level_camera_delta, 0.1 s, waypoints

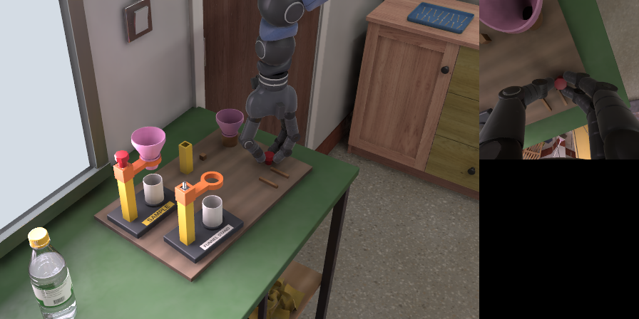R 78 761 999, 0 100 0, 93 0 37, 13, tips 0 -19 176, 15 17 178, -15 16 178. Base. Camera 804, 1 62 79, 100 -2 0

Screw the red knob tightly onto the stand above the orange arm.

R500500500500499500488t500514494i500490496m500490496 B500501500
